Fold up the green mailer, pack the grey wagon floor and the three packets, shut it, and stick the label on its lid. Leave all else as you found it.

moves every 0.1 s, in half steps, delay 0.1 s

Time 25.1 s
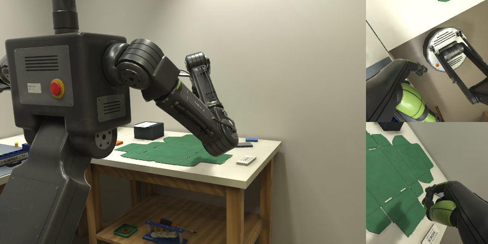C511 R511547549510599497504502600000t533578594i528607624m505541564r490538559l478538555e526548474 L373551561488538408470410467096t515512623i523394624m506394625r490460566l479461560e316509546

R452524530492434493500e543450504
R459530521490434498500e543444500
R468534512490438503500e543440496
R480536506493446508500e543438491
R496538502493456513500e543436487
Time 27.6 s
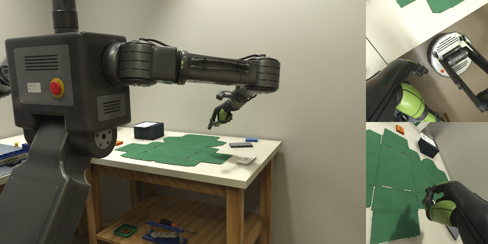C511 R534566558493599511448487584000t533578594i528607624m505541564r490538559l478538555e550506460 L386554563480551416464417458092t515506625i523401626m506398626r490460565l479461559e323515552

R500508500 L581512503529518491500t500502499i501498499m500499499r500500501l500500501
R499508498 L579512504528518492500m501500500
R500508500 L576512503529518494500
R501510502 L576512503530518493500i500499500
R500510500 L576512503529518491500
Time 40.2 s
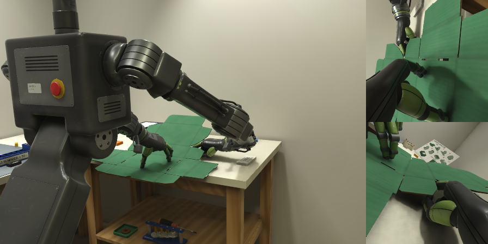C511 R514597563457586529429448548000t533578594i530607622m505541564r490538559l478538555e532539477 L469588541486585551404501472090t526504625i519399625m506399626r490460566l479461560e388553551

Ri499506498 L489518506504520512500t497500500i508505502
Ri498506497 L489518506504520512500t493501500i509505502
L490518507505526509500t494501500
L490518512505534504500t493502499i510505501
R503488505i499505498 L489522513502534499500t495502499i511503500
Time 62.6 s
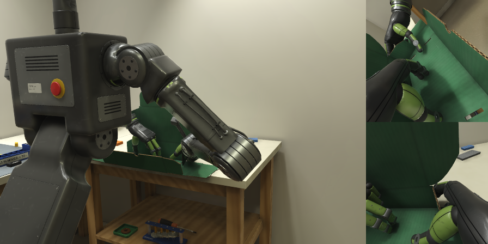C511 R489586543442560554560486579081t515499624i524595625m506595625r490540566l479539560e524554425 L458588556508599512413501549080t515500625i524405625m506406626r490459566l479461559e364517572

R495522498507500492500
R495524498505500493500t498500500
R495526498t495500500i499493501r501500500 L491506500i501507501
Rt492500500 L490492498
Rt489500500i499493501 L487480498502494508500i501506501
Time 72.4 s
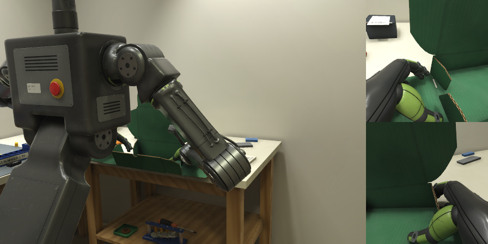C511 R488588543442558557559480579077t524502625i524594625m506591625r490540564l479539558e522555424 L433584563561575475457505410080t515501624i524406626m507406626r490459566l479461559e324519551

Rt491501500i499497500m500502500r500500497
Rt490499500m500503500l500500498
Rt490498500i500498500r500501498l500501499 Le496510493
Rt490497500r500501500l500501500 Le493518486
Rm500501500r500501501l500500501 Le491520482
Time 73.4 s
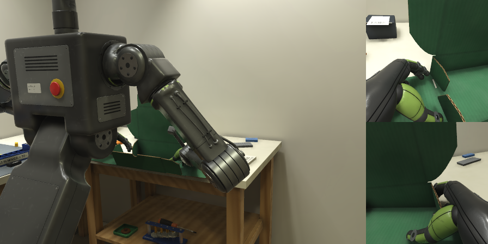C511 R488588543443558558558479578077t526502625i524595625m506594625r490541563l478539557e521556424 L433584563561575475457505410080t515501624i524406626m507406626r490459566l479461559e322526545

hold
Rr500500501
hold
hold
hold
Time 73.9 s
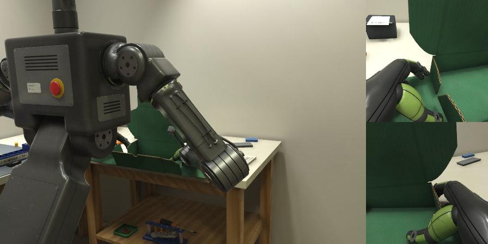C511 R488588543443558558558479578079t526502625i524596625m506594625r490541565l479539558e521556424 L433584563561575475457505410080t515501624i524406626m507406626r490459566l479461559e321528544

hold
L480494504508488498500
L459488508516476496500
L451488505520472494500
L453488505521472498500
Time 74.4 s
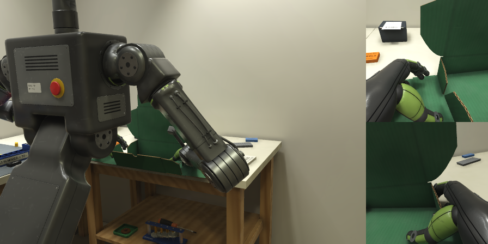C511 R488588543443558558559479578079t526501625i524596625m506594625r490541565l479539558e521556424 L428582565564576488467513406080t515501624i524406626m507406626r490459566l479461559e318528539

L461492498525476500500
L467496493527482504500
L471500484529484507500
L474502480530484509500
L476504476531486511500
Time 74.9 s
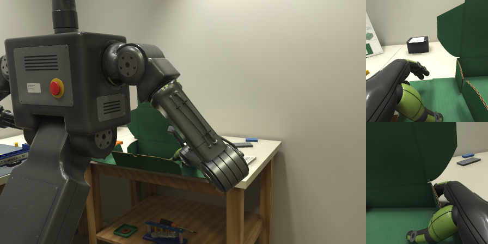C511 R488588543443558558559478578079t526501625i524596625m506594625r490541565l479539558e521556424 L417581563561576522485538409080t515501624i524406626m507406626r490459566l479461559e312532526

L476504476531486511500
L476506476531486511500
L477506474531486511500
L479508473531488511500
L476510472531488511500
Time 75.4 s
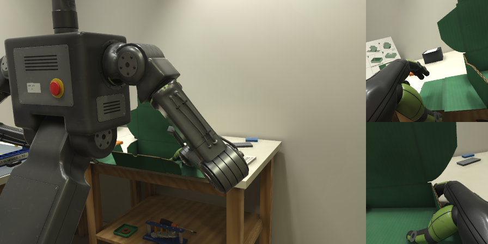C511 R488588543443558558559478578078t526502625i524596625m506594625r490541565l479539558e521556424 L410582557548571551491562422080t515501624i524406626m507406626r490459566l479461559e312540514

L475522470531492511500e506522468
L476534467530500509500
L479546468531506508500
L479558468531510508500
L482568474530512509500
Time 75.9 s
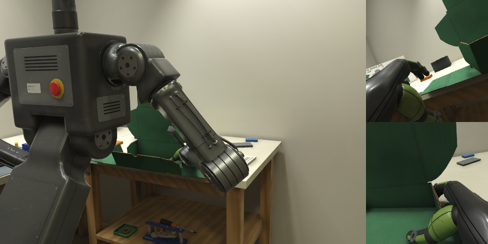C511 R488588543443558558559478578078t526502625i524596625m506594625r490541565l479539558e521556424 L403592548543557570484581444080t515501624i524406626m507406626r490459566l479461559e314545506

L485578481530512509500
L492588493523512506500
L497586504518508504500
L498556505510504502500
hold
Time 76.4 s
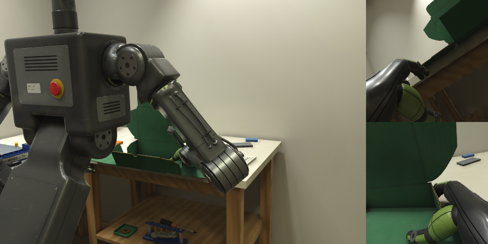C511 R488588543443558558559478578078t526502625i524596625m506594625r490541565l479539558e521556424 L400612546547544577477590463080t515501624i524406626m507406626r490459566l479461559e323555503

hold
L501500502
hold
Lt500501500i499498500m500499500r500501501
Lt500504500i499494500m499496500r499502514l501502505
Lt500508499i498491499m498492500r498490539l501500525
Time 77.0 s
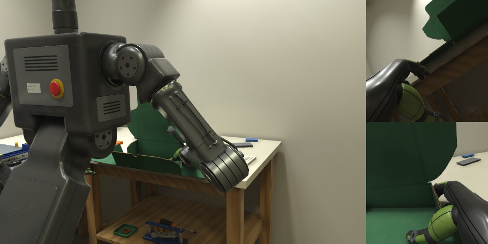C511 R488588543443558558559478578078t526502625i524596625m506594625r490541565l479539558e521556424 L400613546547544576476590463082t515502624i523405626m507405626r490460567l479461560e325556503

Lt500509499i498492499m498490500r496455553l497477545
Lt500507499i498495499m498492500r498439539l491442538
Lr499451514l493442517
Li500499500r501473499
Lr500488498l500486495
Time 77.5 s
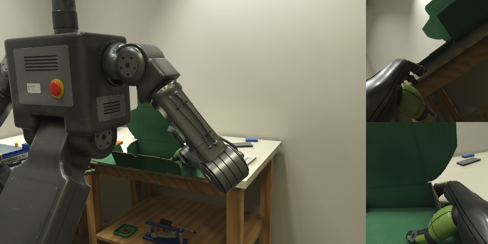C511 R488588543443558558559478578078t526502625i524596625m506594625r490541565l479539558e521556424 L400613546547544576476590463096t515512623i521395624m504394626r487402623l472406607e325556503

L501500506t500495501i500505501m500505499r500502499l500499499
L511500526t500491502i500505501r500504500
L520496546t500493501i500503500m500504500r500505500
L522482547i500499499m500505500r500503500
L518464534497502499500i500497498
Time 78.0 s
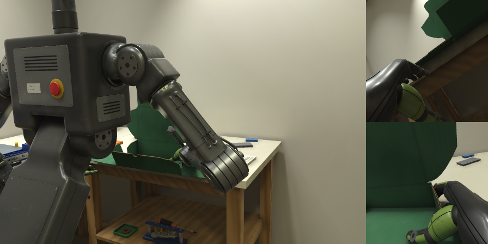C511 R488588543444558559559478578079t526502625i524596625m506594625r490541565l479539558e521556424 L403612551547544576476590463089t515505625i521404627m504399625r488400622l473405607e326557505

L513446516491504496500i500496498
L509436500487506493500t500497500i500493498
L511432490483508493500t500492501i500496499m500501500
L518432486479510491500t500490501i500498499m500502500
L523432483476510488500t500503500i500500499m500498500
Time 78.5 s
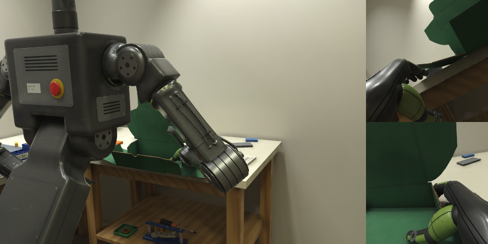C511 R488588543444558559559478578079t526501625i524596625m506594625r490541565l479539558e521556424 L407596554553550568478586454080t515499625i521403627m504405625r488402622l473406607e317547511

L528436481474508489500i501499498
L534442480471504488500i501499498m500496500
L539444480473500487500i501495497m500499500
L543452479477494487500
L547460482482490491500i501495498
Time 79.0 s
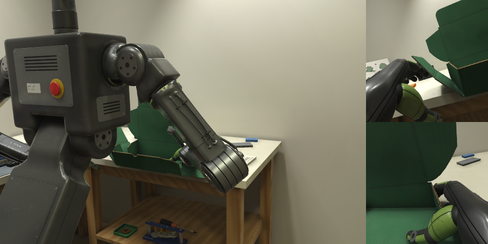C511 R488588543444558559559479578079t526501625i524596625m506594625r490541565l479539558e521556424 L417581547562558553486574434085t515503625i521404625m504402625r488402622l473406607e314544511

L550466483484486495500
L547472487485484497500
L530484493490488498500i501498500
L512494498i500499501
Li500500501
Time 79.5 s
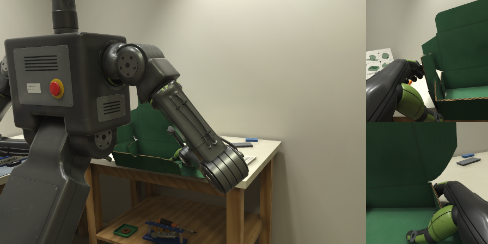C511 R488588543443558559559478578079t526501625i524596625m506594625r490541565l479539558e521557424 L427574544558563552497565424087t515503625i521400624m504402625r488402622l473405607e322554503

Li500502501
Li501502501
Li501502501
L499502503i501502501
Li501503501
hold
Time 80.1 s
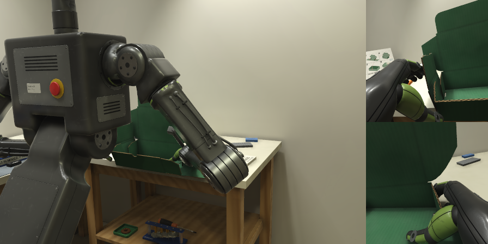C511 R488588543444558559559478578079t526501625i524596625m506594625r490541565l479539558e521556424 L427574544558562552497566425087t515503625i521401625m504402625r488402622l473405607e322555503

Li500503500
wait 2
L505500504501498502500t500489500i500511500m500512500r500512500l500511502
L509498509499496503500i500513500e515512503
L513496511499496503500t500490500i500512500m500512500r500511500l500508501
L515494510500496504500t500500499i500505500m500505500l500502500
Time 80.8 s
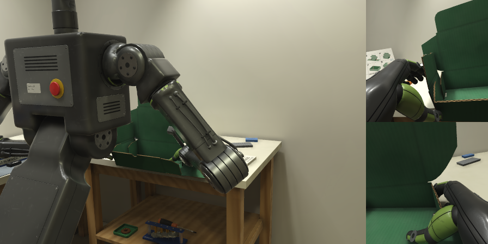C511 R488588543444558559559478578079t526501625i524596625m506594625r490541565l479539558e521556424 L428574545556563553498566424067t515495625i521412625m504413625r488413622l473416609e325557503

L515494510503496505500t500504500i500505500m500505500r500505500
L515494510503496505500t501495500i500503500m500501500r500505500l500502500
L515494508501496506500t501492500
L516494505500498509500t502490500i500502500m500501500r500503500l500503500
L517492502503502514500t502492500i501503500m500502500r500503500l500503500
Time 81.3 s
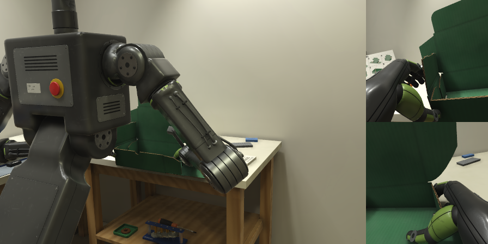C511 R488588543444558559559478578079t526502625i524596625m506594625r490541565l479539558e520557424 L431573547551565556497566425059t514492624i520419625m504417625r488420622l473418609e330561502

L520492499503506519500t502492500i501504500m500504500r500504500l500504500
L522494495503508523500t501493500i501504500m500504500r500504500l500504500
L525498491504512525500t502493500m500504500r500504500l500504500
L527504491504518525500t502493500i501504500
L526508493502522526500t503494500
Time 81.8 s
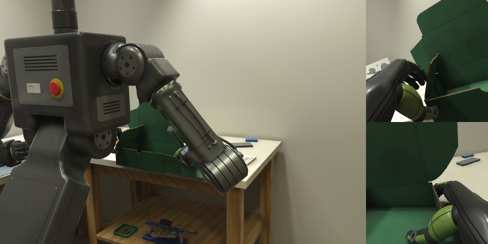C511 R488588543444558559559478578079t526502625i524596625m506594625r490541565l479539558e520557424 L435572545540573556479567428050t513487624i520421625m504423625r488426622l473424609e335564503

L519514497500522525500t503496500
L511518499495522525500t503499500i501502500
L504512500495516516500t502501500m500499500
L503506501
Lt500502500i501500500
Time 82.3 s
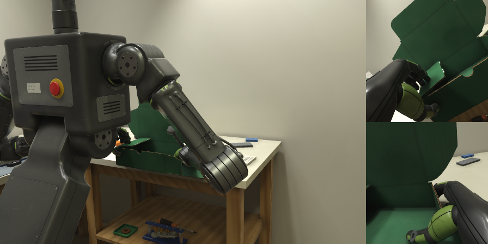C511 R488588543444558559559478578079t526502625i524596625m506594625r490541565l479539558e520557424 L438575544535580549456560433048t515485624i521423625m504422625r488427622l473425609e335563510

Lt500502500
L501504502499502503500i500499500
L496504505498514505500t500502500i500498500m500499500r500497500l500498500
L491502505496528509500t500503500i500496500m500496500r500493500l500495500e462458556
L487502505495532512500t500503500i500495500m500495500r500490500l500492500e457446568
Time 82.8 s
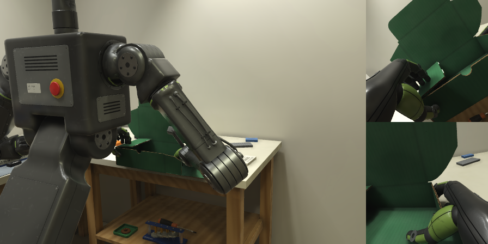C511 R488588543444558559559478578079t526502625i524596625m506594625r490541565l479539558e520557424 L438575544536581546450558436052t515487624i521421625m504421625r488425622l472423609e331559515

L485502506495532512500i500496500r500492500l501494500
L487502505495532512500i500498500m501497500
L488500507496532514500l500497500
L490500507495532516500
L493500508493532517500i500502500
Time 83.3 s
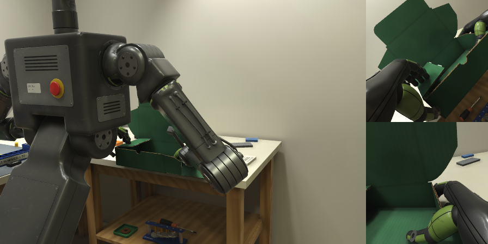C511 R488588543444558559559478578079t526502625i524596625m506594625r490541565l479539558e520557424 L434575545538587531426549453061t515490624i521413625m504414625r488416622l473415609e322542531

L496498509493530517500i500503500
L497500508493530517500i500503500m500502500
L498500510494530519500i500504500
L498500510494530519500m500503500
L499504512494530519500m500503501
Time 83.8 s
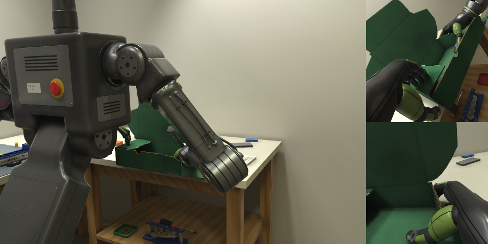C511 R488588543444558559559478578079t526502625i524596625m506594625r490541565l479539558e520557424 L433574547530594517409534475060t515490624i521416625m504415625r488416622l473414609e322528544

L502508512497530520500
L503510514497530520500i500500501
L504514516497530520500i500499500m501501501
L506518515498530522500i500499500
L506518515498530522500
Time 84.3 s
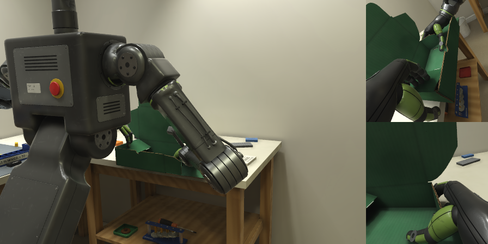C511 R488588543444558559559478578079t526502625i524596625m506594625r490541565l479539558e520557424 L433575550518598509402518501058t515490624i521417626m504416625r488416622l473414609e328521554

L506520515499530519500
L505520518501532515500
L507522517502534512500
L507524517502534512500m499502500
L507526517502534512500
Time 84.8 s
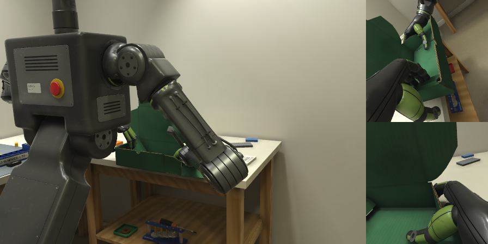C511 R488588543444558559559478578079t526501625i524596625m506594625r490541565l479539558e520557424 L435579554507600506405505530059t515490624i521417625m505416626r488415622l473414609e337520561

L506524515503532510500m499502500
L505514509503520505500
hold
Lm500502500
hold
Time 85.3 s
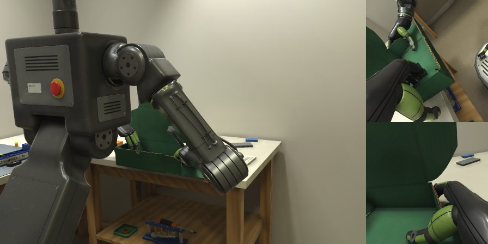C511 R488588543444558559559478578079t526501625i524596625m506594625r490541565l479539558e520557424 L436583557503600507412499547059t515490624i521416625m504416626r488415622l473414609e342521563

L500502504t500495500i499500500m500501500r500505500l500505500
L512504519i499500500
L524506533t500495500i500500499r500505500l500505500e527500513
L520508526t500496500i501500500r499500500l500505500
L511508508t500496500r500499500l500505500
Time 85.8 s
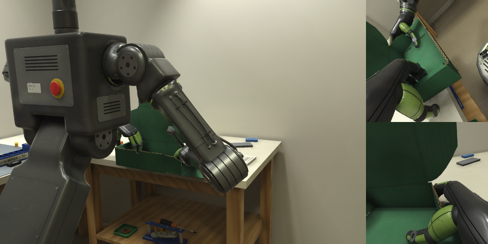C511 R488588543444558559559478578079t526501625i524596625m506594625r490541565l479539558e520557424 L440584562503600507412499547053t515484624i521416625m504417626r488420622l473421609e346521565

L505508497t500496500l500505500
L504508495t500497500l500505500
L504508498t500497500l500505500
L504508498t500497500l500505500
L504506495t500499500i499502500l500492500
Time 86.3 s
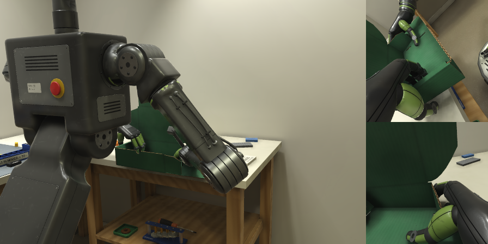C511 R488588543444558559559478578079t526501625i524596625m506594625r490541565l479539558e520557424 L441587561503600507412499547048t515479624i521415625m504417626r488419622l473428609e348523565

L504502495t500495499i499505500m500503499r500501500l500492500
L505500497t500495499
L504498498t500494499i500504500m500503500l500499500
L504498498t500495499i500504500m500503500r500501500
Lt500494499i500505500m500504500r500502500
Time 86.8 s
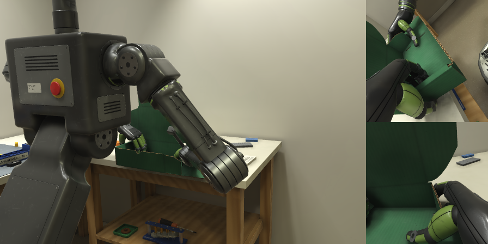C511 R488588543444558559559478578079t526501625i524596625m506594625r490541565l479539558e520557424 L443587560503600507412499547040t516475624i521420625m504420625r488419622l473421609e349523565

L499498498t500492499i500505500
L496498500t500490498i500505499m500503500
L495498503t501488497i500506499m500504499r500502500
L495498503t501488497i500506499m500504499
L495498503t501488497i500506499m500504499r500502499
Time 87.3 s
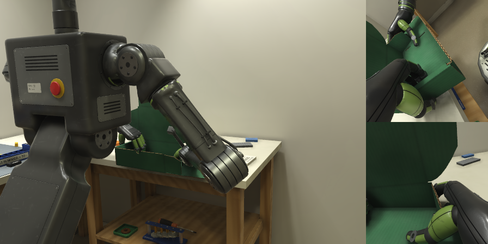C511 R488588543444558559559478578079t526501625i524596625m506594625r490541565l479539558e520556424 L442587561503600507412499547032t516471623i521424625m504424625r488422622l473421609e349523565

L495496503t501488497i500507499m500504500r500503499
L495496503t501488497i500507499m500504500
L495496503t501488496i500507499m500504499
L495496503t501487496i500508499m500505499r500502500
L493496504t501487496i500510499m500506499
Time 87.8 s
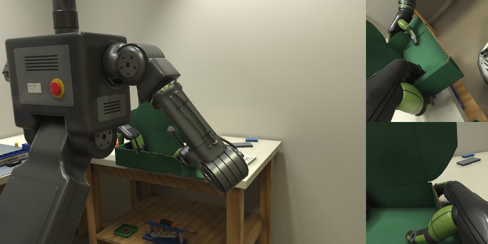C511 R488588543443558559559478578079t526501625i524596625m506594625r490541565l479539558e520556424 L440587561503600506412500547023t516465622i521427625m504427625r488425621l473421609e347523565

Lt500486496i500511498m500507499r500502500
Lt500486495i499513497m501508498r500502500
Lt501484494i499514497m501509498
Lt501483493r500502500
Lt501482493i500513497m500508498r500502500l500501500
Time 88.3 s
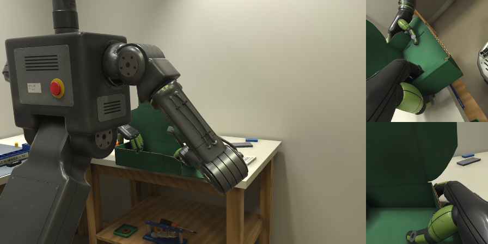C511 R488588543444558559559478578079t526501625i524596625m506594625r490541565l479539558e520557424 L440587562503600507412499547017t516462622i521431625m504430625r488428621l473421609e347523565

Lt501481492i500512497m500507498r500502500
Lt502480492i500513497m500507498r500502500
Lt502480491m500507498r500502500l500501500
Lt502479491i499513497m500507498r500503500
Lm500507498
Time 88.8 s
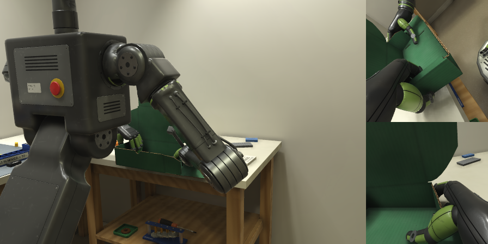C511 R488588543444558559559479578079t526501625i524596625m506594625r490541565l479539558e520556424 L439587562502600507412499547009t516459622i521436624m504435624r488432621l473422609e346523565

L503496496t502479490r500502500l500501500
Li500510497m500505499r500502500
Lt502479490r500502500
Lr500502500l500501500
Li499510496m500505498r500502500
Lr500502500
L504494495r500502500l500501500
